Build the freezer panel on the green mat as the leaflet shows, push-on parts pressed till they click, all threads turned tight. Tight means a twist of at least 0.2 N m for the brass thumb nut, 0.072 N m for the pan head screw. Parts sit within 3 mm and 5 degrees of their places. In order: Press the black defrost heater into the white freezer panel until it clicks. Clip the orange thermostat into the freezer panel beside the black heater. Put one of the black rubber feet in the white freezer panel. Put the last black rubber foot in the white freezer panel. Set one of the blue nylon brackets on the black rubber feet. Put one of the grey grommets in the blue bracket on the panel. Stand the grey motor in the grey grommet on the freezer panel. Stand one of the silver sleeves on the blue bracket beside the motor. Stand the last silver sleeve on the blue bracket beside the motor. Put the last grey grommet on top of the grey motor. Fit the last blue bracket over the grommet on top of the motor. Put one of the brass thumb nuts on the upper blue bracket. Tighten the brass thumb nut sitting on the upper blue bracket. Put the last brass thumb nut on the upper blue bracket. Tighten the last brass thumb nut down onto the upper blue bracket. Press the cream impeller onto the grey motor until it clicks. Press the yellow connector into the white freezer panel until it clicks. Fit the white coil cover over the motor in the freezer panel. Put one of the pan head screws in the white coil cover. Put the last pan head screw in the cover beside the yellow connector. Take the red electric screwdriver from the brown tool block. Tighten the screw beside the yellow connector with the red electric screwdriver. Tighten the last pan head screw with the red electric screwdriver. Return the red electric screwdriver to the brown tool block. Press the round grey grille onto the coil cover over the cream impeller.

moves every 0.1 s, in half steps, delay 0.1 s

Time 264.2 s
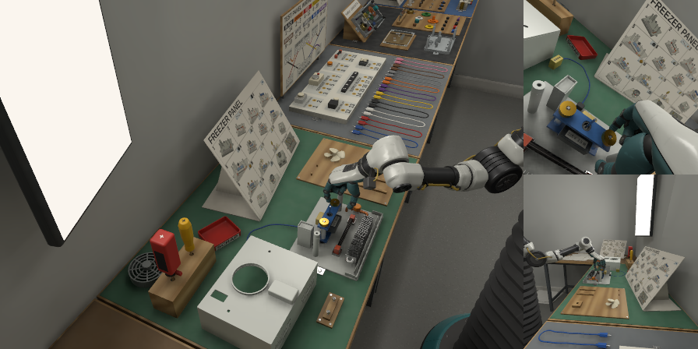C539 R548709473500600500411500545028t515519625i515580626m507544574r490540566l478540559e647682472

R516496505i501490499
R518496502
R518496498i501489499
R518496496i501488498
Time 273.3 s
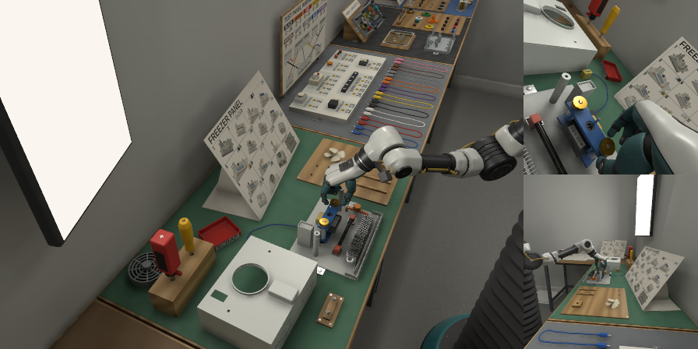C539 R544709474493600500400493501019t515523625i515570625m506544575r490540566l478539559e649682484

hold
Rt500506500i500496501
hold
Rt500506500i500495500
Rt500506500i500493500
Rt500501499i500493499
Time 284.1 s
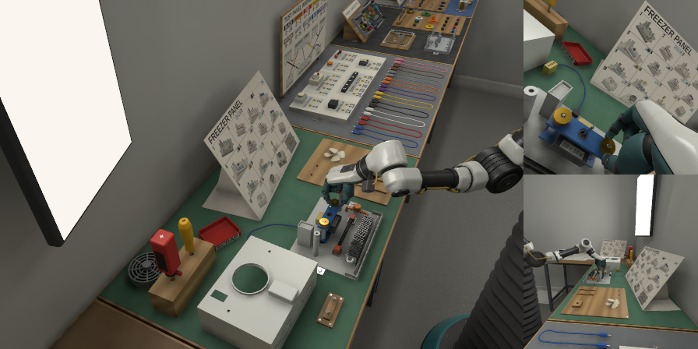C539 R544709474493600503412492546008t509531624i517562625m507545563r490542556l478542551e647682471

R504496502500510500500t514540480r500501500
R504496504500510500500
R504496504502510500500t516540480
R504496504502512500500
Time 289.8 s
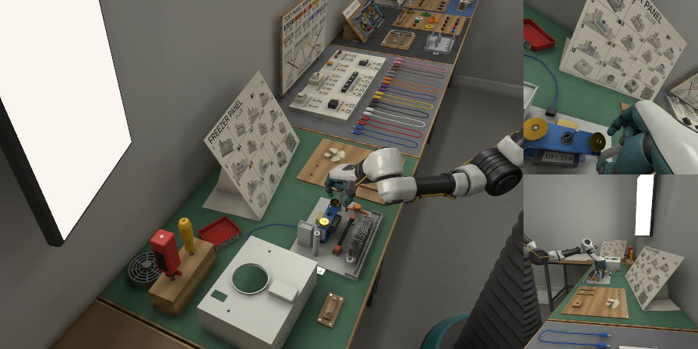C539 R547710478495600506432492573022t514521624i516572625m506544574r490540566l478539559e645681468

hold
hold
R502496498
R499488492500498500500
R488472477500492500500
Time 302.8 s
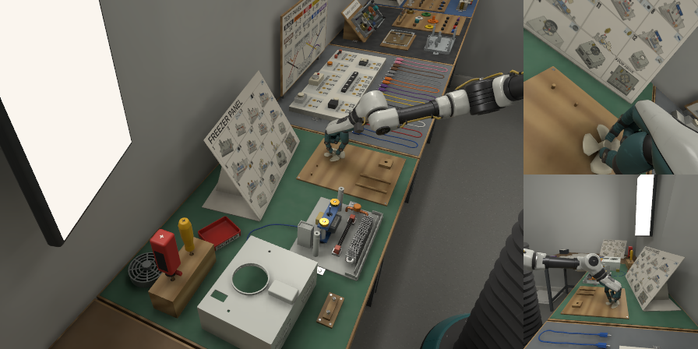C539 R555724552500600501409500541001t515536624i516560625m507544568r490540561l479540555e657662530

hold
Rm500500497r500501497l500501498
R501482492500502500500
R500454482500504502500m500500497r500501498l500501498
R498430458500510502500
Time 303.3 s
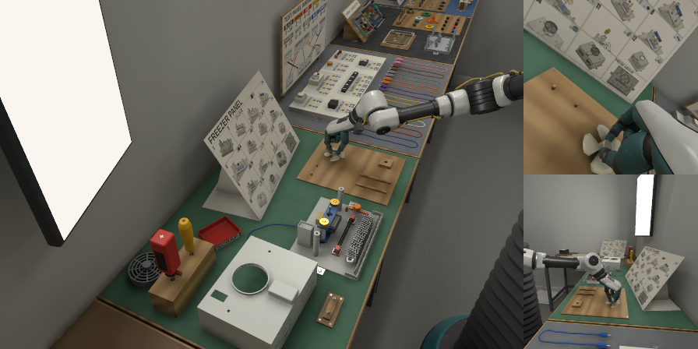C539 R555721550500600500409500542001t515536624i516560625m507544565r490541558l479541552e658661532

R496420427500516500500
R492422401500524500500m500501498r499501499l500501499
R490428387500526500500
R486438380500528500500
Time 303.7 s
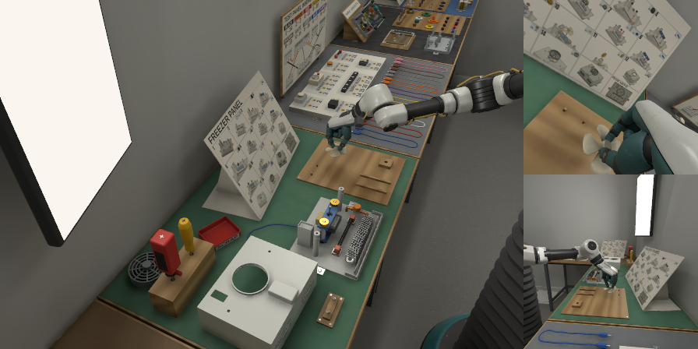C539 R554707535499600501415499553001t515536624i516560625m507545563r490542556l478542551e656664529

R482448378500526500500r500502499
R481458376500526500500
R479468374500526500500
R477472370500524500500
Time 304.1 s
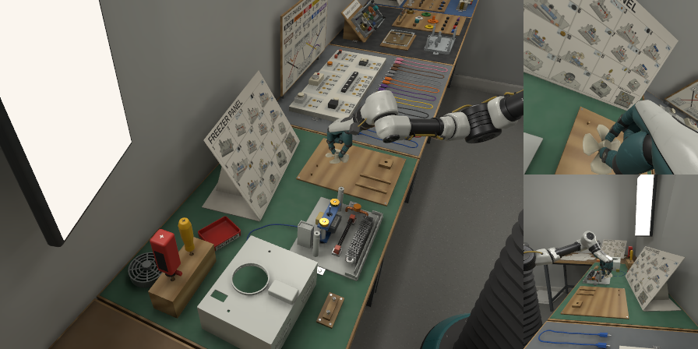C539 R550699512499600501426499567001t515536624i516560625m507545562r490543556l478542550e646675504

R477476370502520500500
R477478372502514502500
R475482373502508502500
R475484375502500502500
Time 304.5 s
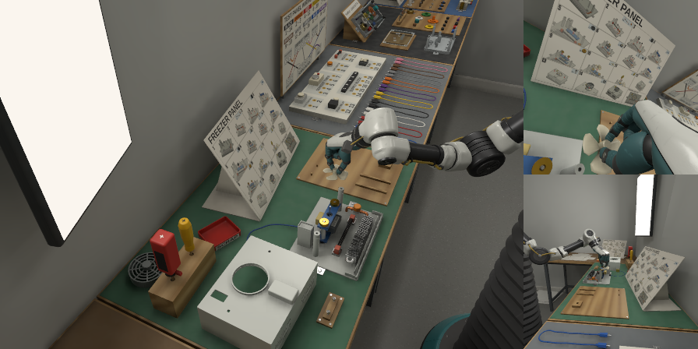C539 R545695488498600502434497575001t515536624i516560625m507545562r490543556l478542550e638677476

R473486375502494500500
R477498390500490500500
R481516416500490502500
R490524449
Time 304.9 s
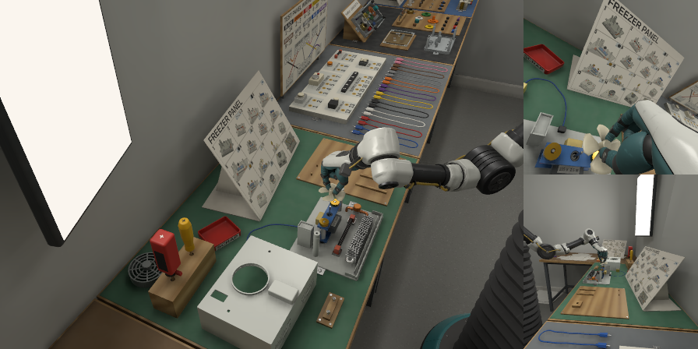C539 R540695467498600502430497571001t515536624i516560625m507545562r490543556l478542550e635673459

hold
hold
hold
R504498498
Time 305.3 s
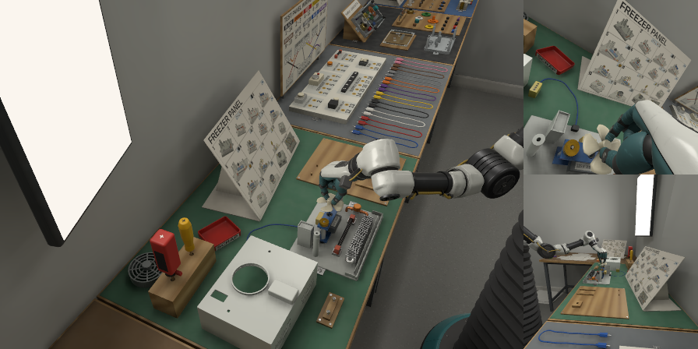C539 R540697464497600502430496571001t515536624i516560625m507545562r490543556l478542550e635673457

hold
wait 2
R504498498
hold
hold
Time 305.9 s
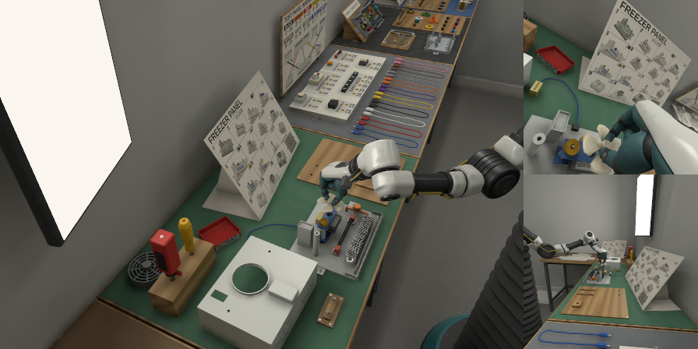C539 R540698464497600502430496571001t515536624i516560625m507545562r490543556l478542550e635673457

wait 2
R502500500
R504504500
R504508500500498500500
R502508500
R502508500
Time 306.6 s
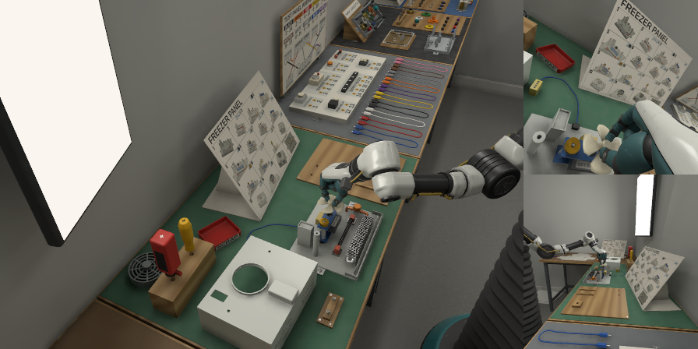C539 R540699464497600502429497570001t515536624i516560625m507545562r490543556l478542550e636673458

R502508500
R504508498
R502508498
hold
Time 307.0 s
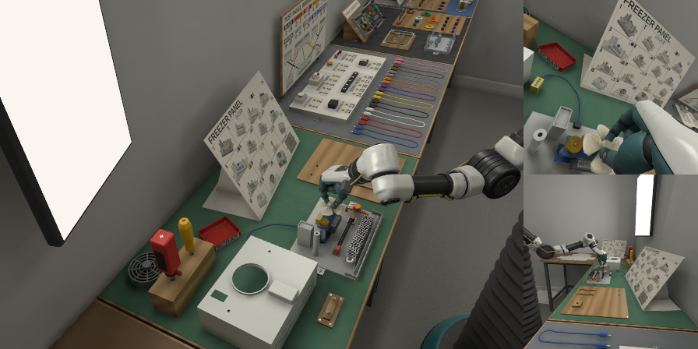C539 R540701464497600502429496570001t515536624i516560625m507545562r490543556l478542550e637674458

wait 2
R502500498
R502504498
R504506498
R504510498
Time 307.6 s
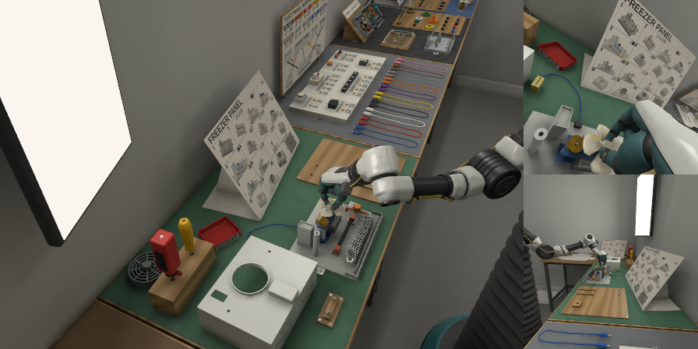C539 R540702464497600502429496570001t515537624i516560625m507545562r490543556l478542550e637674458

R504514500
R502518500
R504520498t503530485i507467483
R504524498
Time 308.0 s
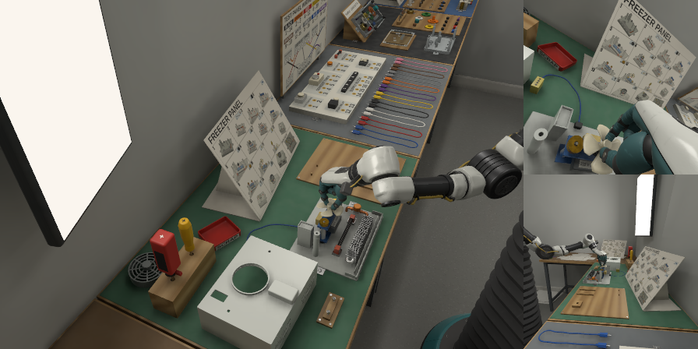C539 R540702464496600502429496570001t515537624i516560625m507545562r490543556l478542550e636674458

R504528498
R504532500t504532485i506468484
R504534498
R504538498
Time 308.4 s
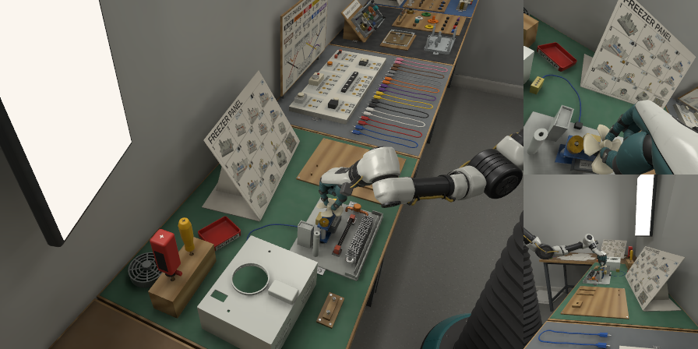C539 R540703464495600502429495570001t515537623i516560625m507545562r490543556l478542550e637674458

R502542498
R496500500500500500500
hold
R496502500
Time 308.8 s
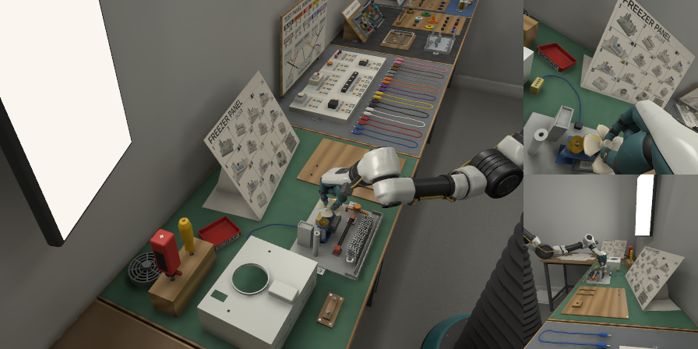C539 R540702464495600502429495571001t515537624i516560625m507545562r490543556l478542550e636674458

hold
hold
hold
R500498498
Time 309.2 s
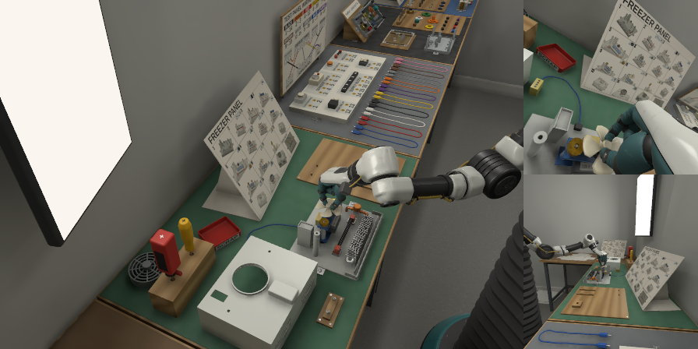C539 R539702464495600502429495571001t514536624i516560625m507545562r490543556l478542550e637674458

R500496498
R500494498
hold
hold
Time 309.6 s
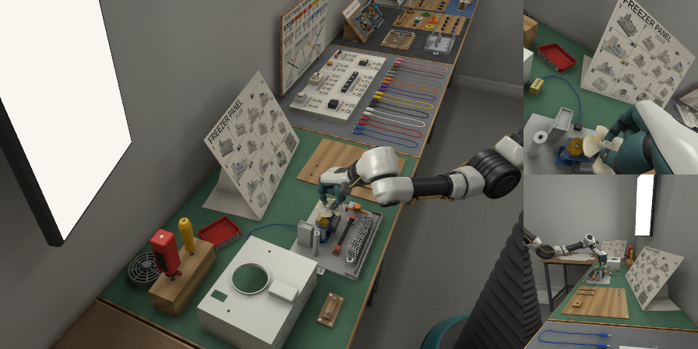C539 R539702464495600502429495571001t514536624i516560625m507545562r490543556l478542550e636674458

R502496498500504500500
R502496498500508500500
hold
hold
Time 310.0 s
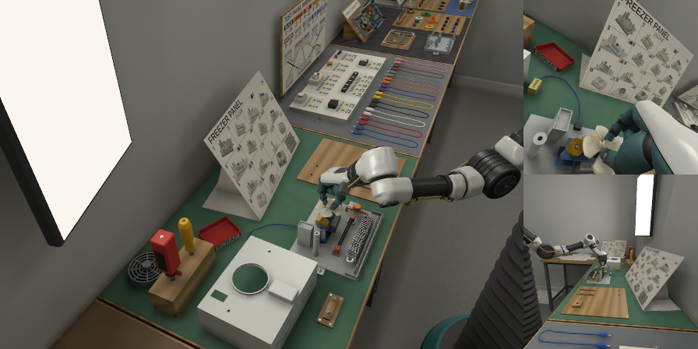C539 R539702464496600502432496573001t514536624i517560625m507545562r490543556l478542550e636673458

hold
Rt503517494i502483494
Rt501500500i500499500
Rt500498500i500502500
Rt500496500i500504500
Rt501492500i500506500m500500502r500499502l500499501
Rt501492500i499506500m500498507r500496504l501498505
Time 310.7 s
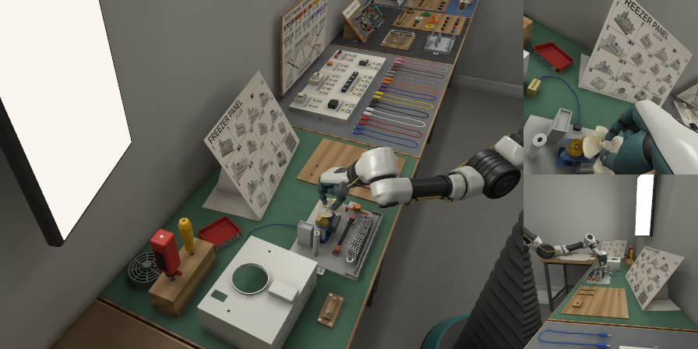C539 R539702464496600502432495573007t513533624i516563625m507545562r490543556l478542550e636673458

Rt501495500i499502500m499499509r500499505l500499504
Rm499499507r500499503l501498504
Rm500500502r500501505l500499504
Rm500500502l501499504
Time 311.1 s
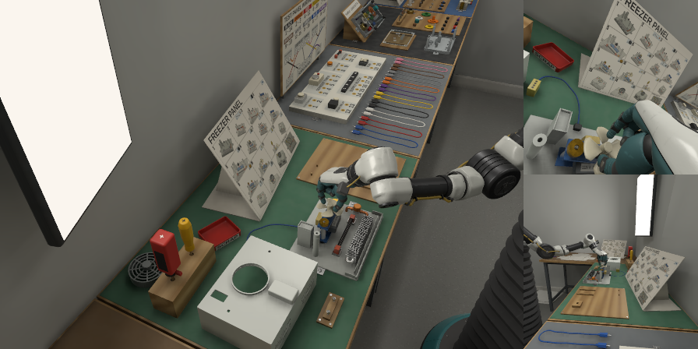C539 R539702464495600502432495573014t514526624i515567626m506543571r490541561l478540555e636673458

Rm500500502l500500503
Rr500500502
Rm500500502l500500501
Rt500504501i500495500m500501502r500499502
hold
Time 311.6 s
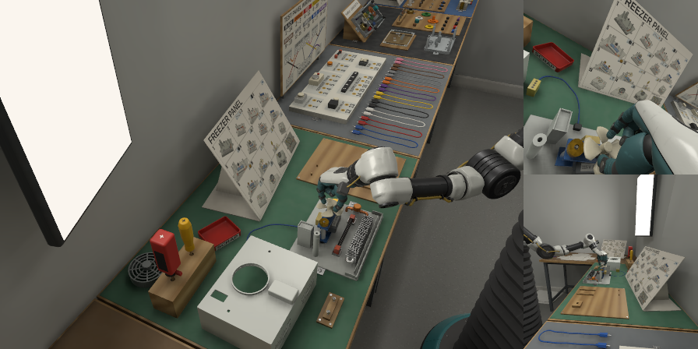C539 R539702464496600502432495573013t515527624i515566626m506543573r490541565l478539559e636673458

Rt500504500i500494500
Rt500506500i500494500
Rt501506500i501494500
Rt500505500i501494500
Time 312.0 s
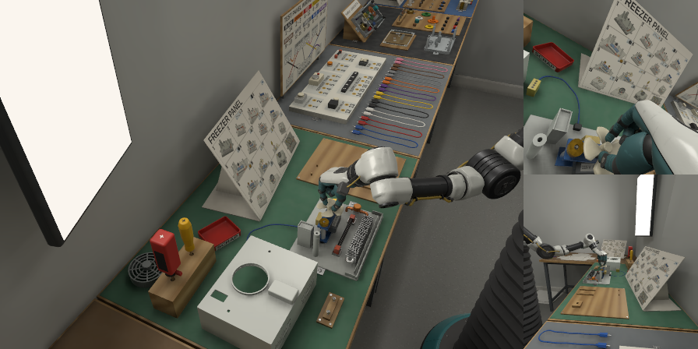C539 R539702464496600502432495573005t515532625i515560626m506544574r490540566l478539559e636673458

Rt501503499i501495499
Rt501508497i502491496m500500498r500500498l501500498
Rt501513495i502486494m500500497r500500497
Rt501514495m500500497l501501497
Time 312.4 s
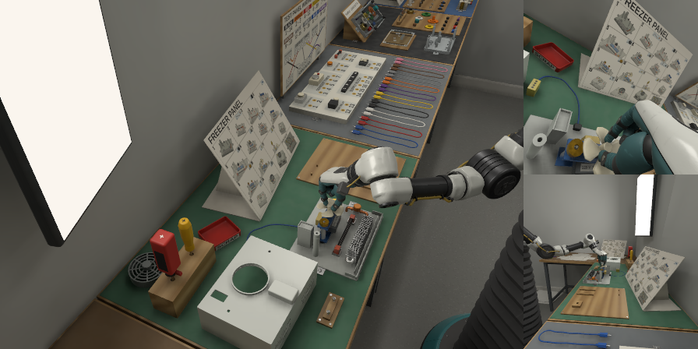C539 R539702464496600502432495573003t515533625i516558625m506544573r490540565l479539558e636673458

Rm500500497r500500497
Rm500500497r500500497l501500497
Rm500500497r500500497l500500498
Rm500500497r500500497l500500498
Rm500500497r500500497l500500498
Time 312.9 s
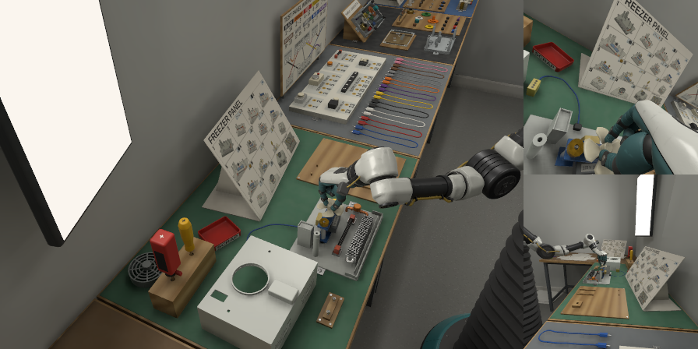C539 R539702464496600502432495573003t515533624i516558625m507544568r490540560l479540554e636673458

hold
Rm500500497r500501497l500501498
hold
R502494500
Rm500501498r499501499l500501499
hold
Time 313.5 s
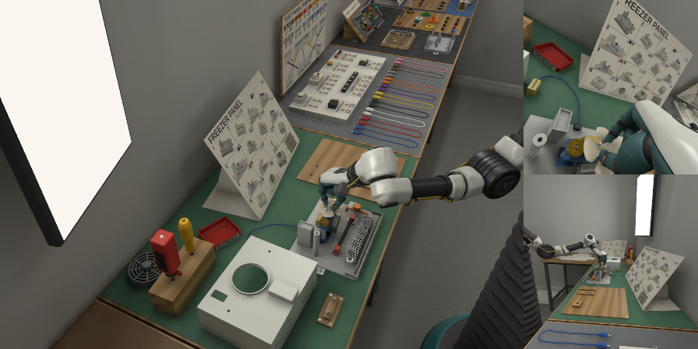C539 R539702464496600502432495573003t515533624i516558625m507545564r490541557l478541551e636673458

hold
R502494498500508500500m500500499r500502499
R502494498500518500500
R502494498500522500500
R502494498500522500500
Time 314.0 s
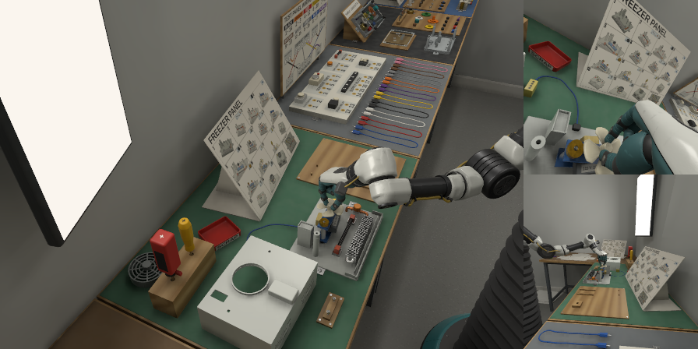C539 R539702464496600502437496578003t514533624i516558625m507545563r490543556l478542551e634672456

hold
hold
hold
R504494498500504502500
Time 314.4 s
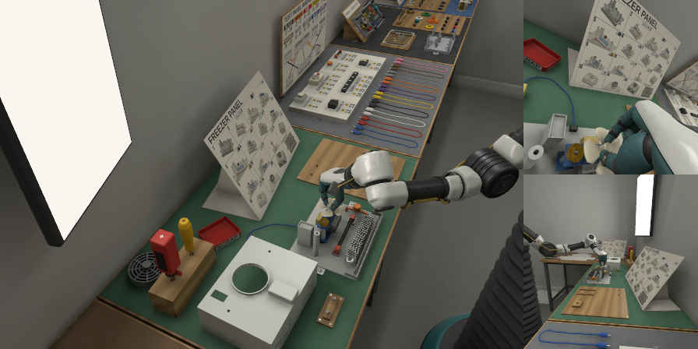C539 R539702464496600503443496582003t514533624i516558625m507545563r490543556l478542551e633671456

R504494498500506502500t503514496
R504494498502506500500
R502494498502506500500
hold
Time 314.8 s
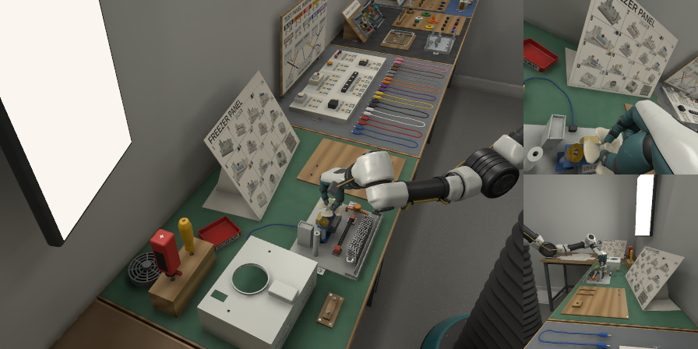C539 R539702464496600503446495584003t514533624i516558625m507545563r490543556l478542551e633670455

hold
hold
R502494500500498500500
R502494500500496500500
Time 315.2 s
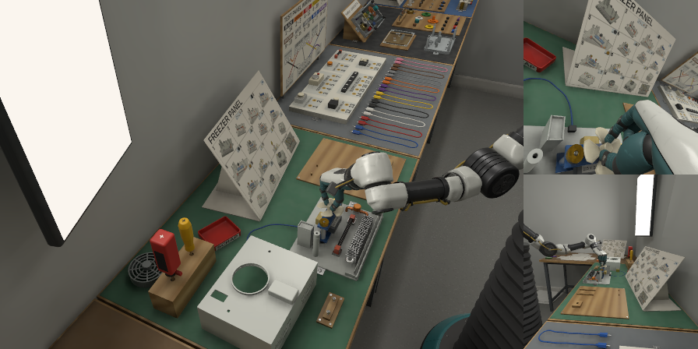C539 R539702464496600503447495585003t514533624i516558625m507545563r490543556l478542551e633670455

R502494500500494500500
hold
R504494498500496500500
hold
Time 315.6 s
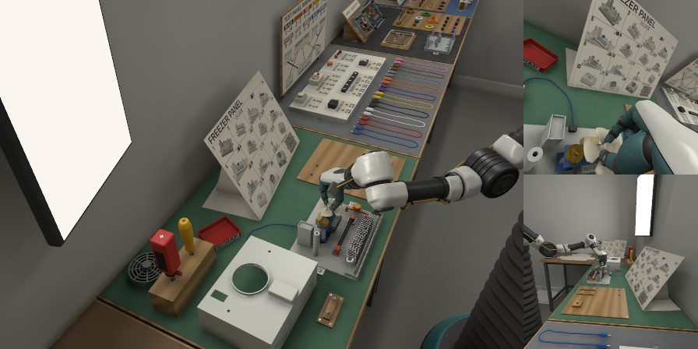C539 R539702464496600503444495583003t515533624i516558625m507545563r490543556l478542551e633671455

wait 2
Rt502507498i501494498
Rt500499500i500499500
Rt500498500i500502500
Rt500496500i500504500
Rt500494500i499508500m500500502r500499502l500499501
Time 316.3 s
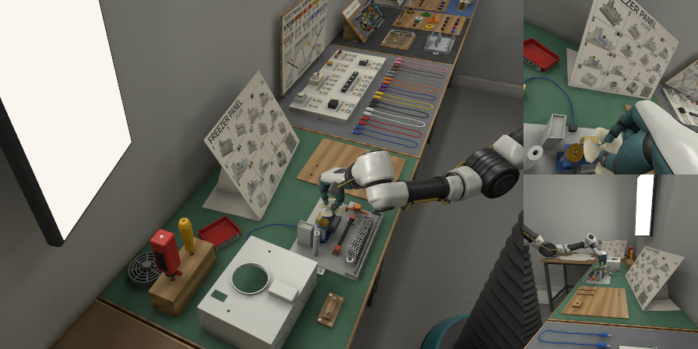C539 R539702464496600503444495583006t515531624i516559626m507545563r490543556l478542551e633671455

Ri499507500m500498506r500496503l501497503
Rt500498500m500499504r500499505l501498505
Rm500499507r500499503
Rr500501505
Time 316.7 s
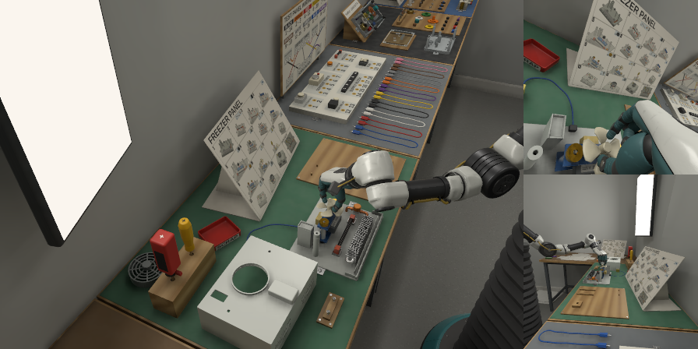C539 R539702464496600503444495583014t514526624i515567625m507544567r490541560l479539555e633671455

Rm499500505r500499505l500500502
Rr500499505
Rm500500502r500500502l500500502
Rm500500502r500500501
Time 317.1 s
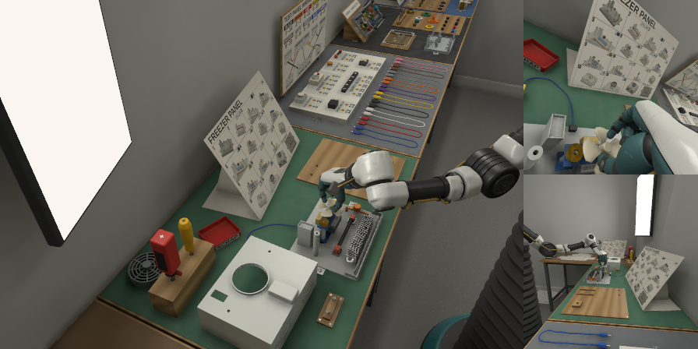C539 R539702464496600503444495583014t515527624i515567626m506543573r490540566l478539558e633671455

R502492498l500500502
R502476498
R502460498
R502466498
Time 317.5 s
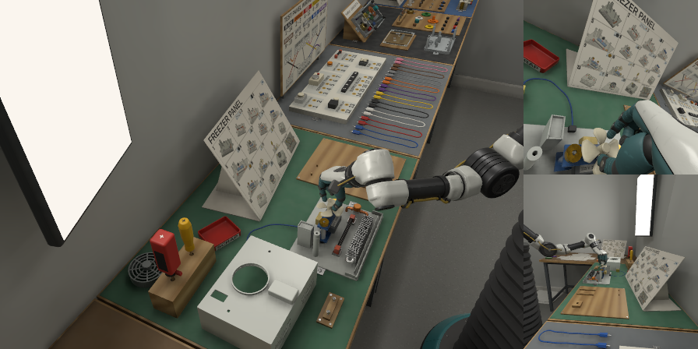C539 R539699464496600503444495583014t515527624i515567626m506543574r490540566l478539559e633670455

hold
R502494500
hold
hold
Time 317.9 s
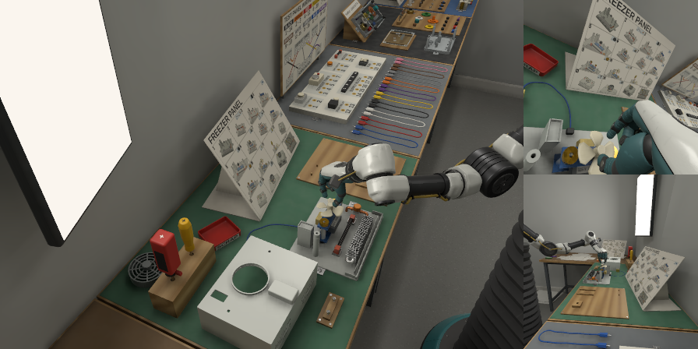C539 R539697465496600503444495583014t515527624i515567626m506543574r490540566l478539559e632670455

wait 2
Rt500496501i500505501m500500504
Rt500484502i501517502m499503520
Rt500471501i504529501m498523542
Rt501467498i508531498m499554545
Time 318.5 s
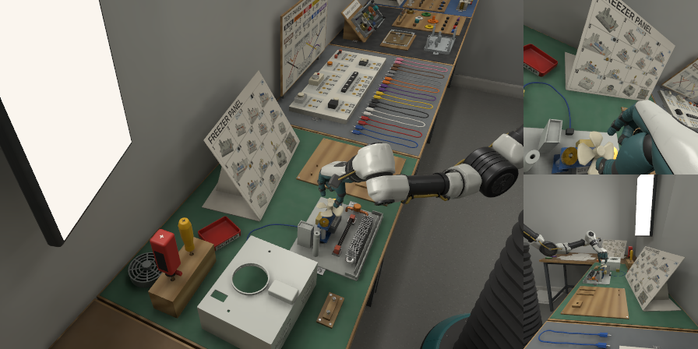C539 R539697465496600503444495583038t514513627i516584628m505546596r490540566l478539559e632670455

Rt501475497m499554530
Ri505510497m502541509
Rm502519500
hold
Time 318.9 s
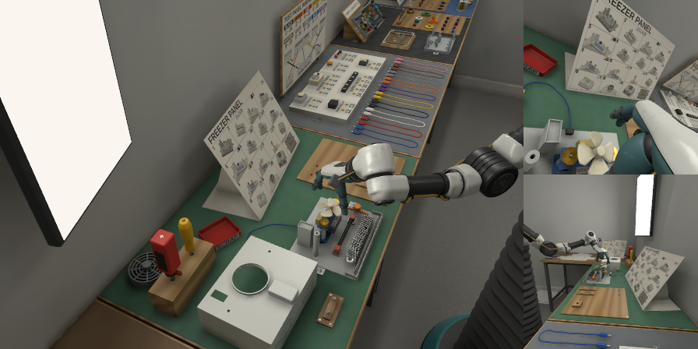C539 R539697465496600503444495583096t515488623i523602625m506603625r490540566l478539559e632670455

hold
hold
R504490500500480500500t500510501i500497500m500494500
R504484502498458498500t500516501i500491500m500488500
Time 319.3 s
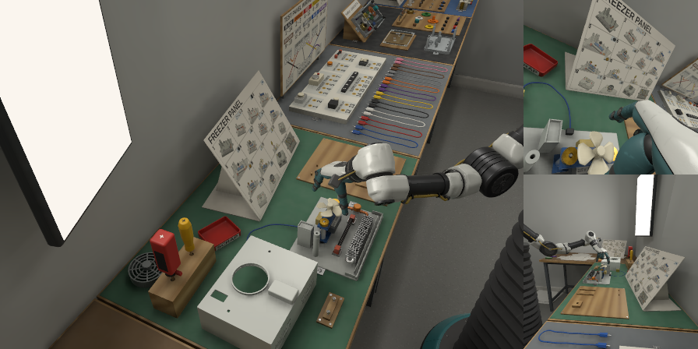C539 R539697464496600503441495581096t515490624i523600626m506606625r490540566l478539559e633670455

R506476505498444498500t500515501m500488500
R505472506500442498500t500512500m500488500
R505472506500442498500t499513500i501494499m500488500
R506478505500446498500t499514500i501491499m500488500
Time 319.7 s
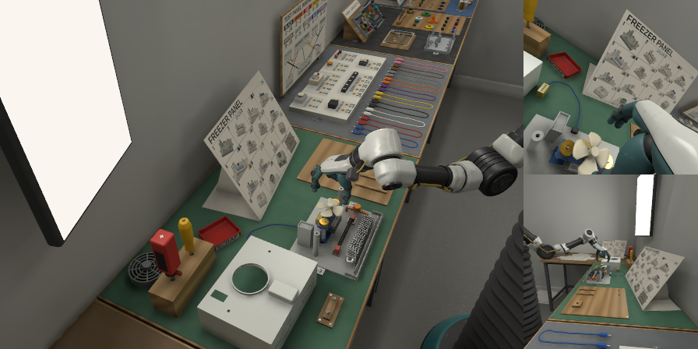C539 R539693466497600501416497554067t515508624i523591626m506589625r490540566l478539559e636674462

R504486502500464500500t500512500i500490500m500488500
R504492500500484500500t500510500i500489500m500488500
Rt500509500i500488500m500488500
Rt500503500i500488500m500490500
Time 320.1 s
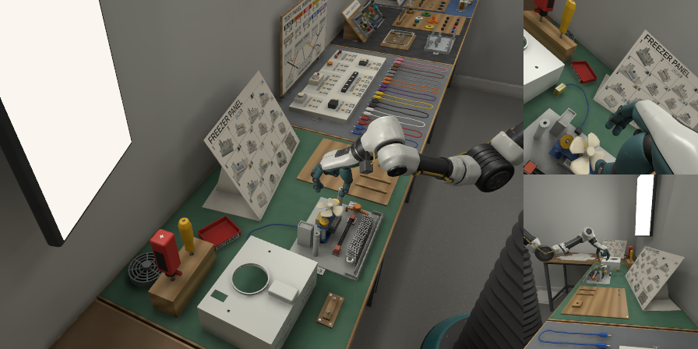C539 R540691466497600500408497539039t515522625i524577626m506574625r490540566l478539559e637675466

R502496498t500502500i500494500m500495500
Rt500502500i500495500m500497500 B501501500
Rt501509498i499496499m500496499r500500499l501500499 B506505500
Rt500501500i500499500m500499500r500500501l501500500 B514513500
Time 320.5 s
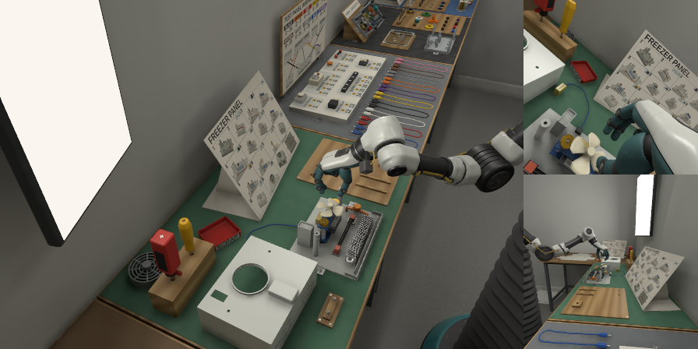C539 R539691466497600500408497540027t515526624i524568625m506568625r490540566l478539559e636675465

Rt501509498i499494499m500495499r500500499l501500499 B524523500
Rt500497501i500500501m500501501r500500501l500500501 B533532501
B540538501
Ri501503500 B543541501
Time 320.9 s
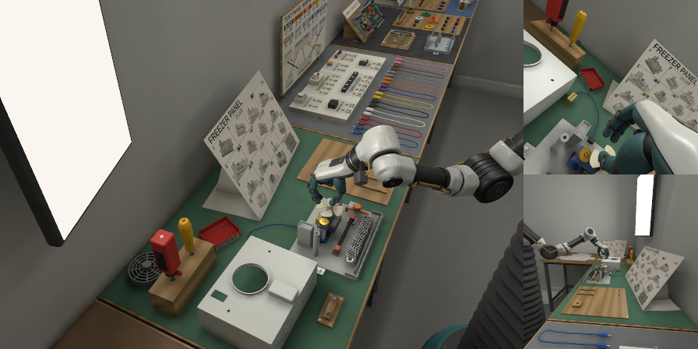C539 R532691450497600500408497539024t515528624i523567626m506567625r490540566l479539559e628675449

Rm500501500 B544542500
B543540500
B539536500
B533530500
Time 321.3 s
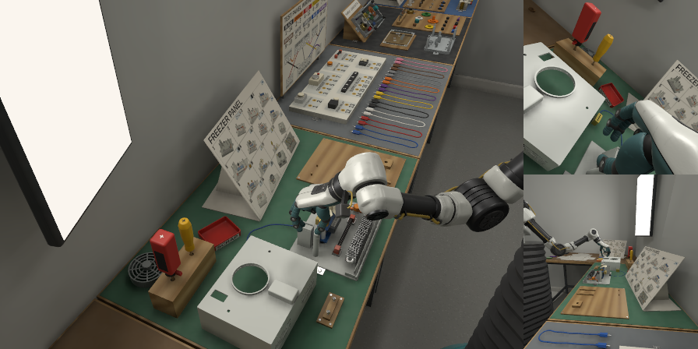C539 R520691428497600501408497539027t515526625i524568625m506567625r490540566l479539560e617675429

B525523500
B515514500
hold
hold
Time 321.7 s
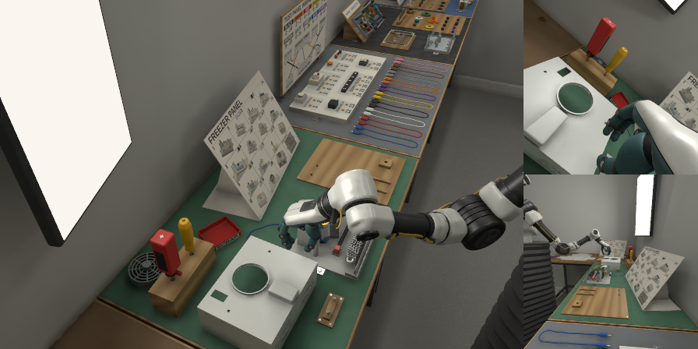C539 R515691419498600501408497539027t515526625i524568625m506567625r490540567l479539560e613676421

hold
hold
hold
hold
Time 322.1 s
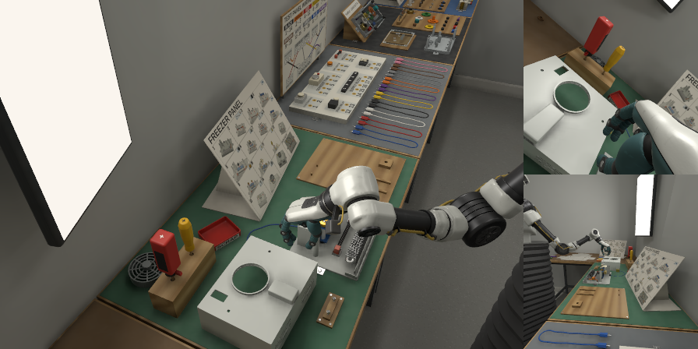C539 R516691421497600500408498539027t515526625i524568625m506567625r490540567l479539560e612675420

hold
hold
hold
hold
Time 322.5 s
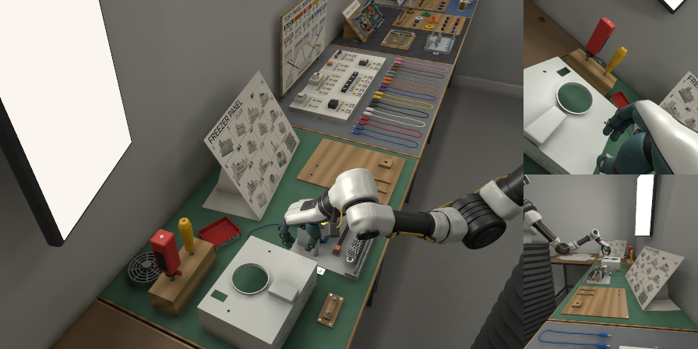C539 R515691421497600500408497539027t515526625i524568625m506567625r490540567l479539560e612675420

hold
R497496516500480500500
R489496539500460500500
R479500578500448498500
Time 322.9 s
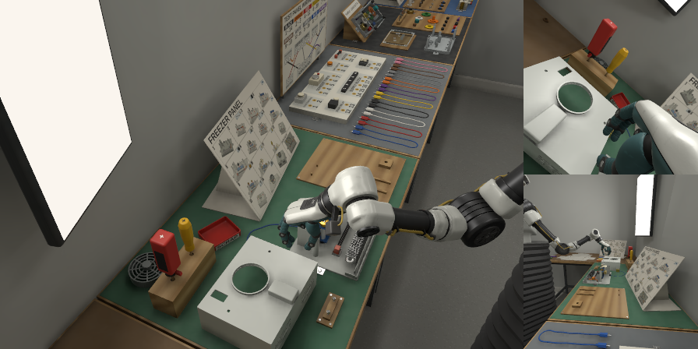C539 R514691423498600500404498529027t515526625i524568625m506567625r490540567l479539560e612675426

R473504604500448498500
R472518614500446500500
R475534606500446500500
R476556586500444500500
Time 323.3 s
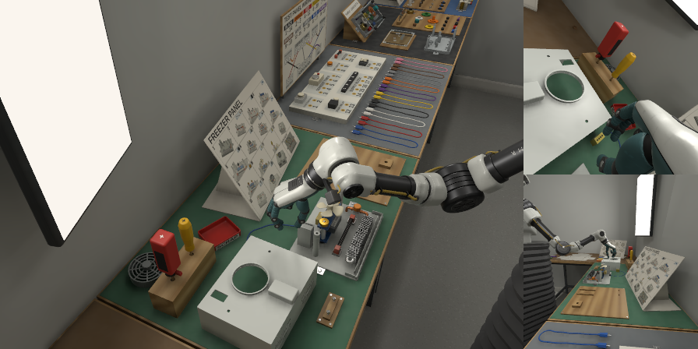C539 R509696443499600500400499494027t515526625i524568625m506568625r490540567l479539560e610671449

R476566564500444500500
R480568542500442500500
R485562529500444500500
R491550515500454500500
